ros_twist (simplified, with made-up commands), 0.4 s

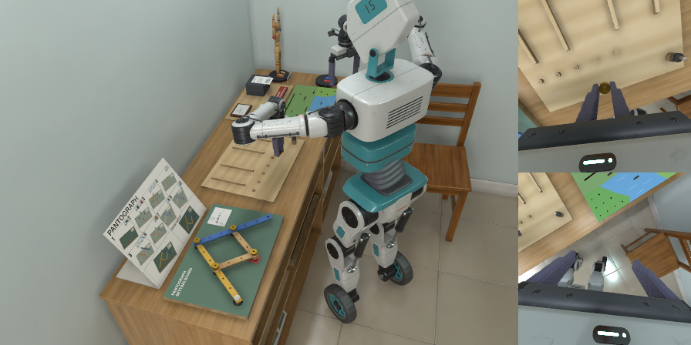R 417 -143 331, 0 0 -100, 0 -100 0, 128. L 393 247 106, 1 -1 -100, 41 -91 1, 25. Base. Camera -918 1071 1344, 66 -36 -66, -53 -84 -8

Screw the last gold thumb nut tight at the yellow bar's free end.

right_twist: {linear: {x: 0.000, y: 0.000, z: 0.000}, angular: {x: 0.00, y: 0.00, z: 0.00}}
right_gripper: {position: 0.128}
left_twist: {linear: {x: -0.117, y: 0.259, z: -0.001}, angular: {x: 0.01, y: -0.01, z: 1.61}}
left_gripper: {position: 0.017}
cmd_vel: {linear: {x: 0.000, y: 0.000}, angular: {z: 0.000}}
